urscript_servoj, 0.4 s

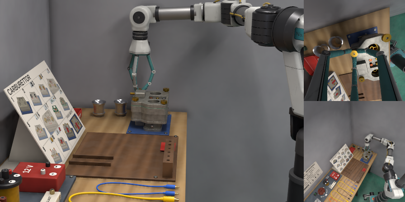R joints 90 117 -93 79 -89 85 41, 180 -760 119, 1 0 -100, -20 98 0, 19, tips 0 -16 199, 12 7 199, -14 9 199. Torso joints 407. Base. Camera 1109 966 644, -48 -83 -28, -87 49 2
servoj([1.5639, 2.0405, -1.6246, 1.3783, -1.5515, 1.4918, 0.7076])
rq_move(228)
set_thumb([0.000, -0.016, 0.199])
set_index([0.012, 0.007, 0.199])
set_middle([-0.014, 0.009, 0.199])
set_torso([0.407])
set_base([0.000, 0.000, 0.0000])

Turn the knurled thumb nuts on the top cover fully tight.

servoj([1.5638, 2.0403, -1.6243, 1.3783, -1.5513, 1.4920, 0.7084])
rq_move(249)
set_thumb([0.000, -0.005, 0.196])
set_index([-0.001, 0.000, 0.194])
set_middle([-0.002, -0.001, 0.194])
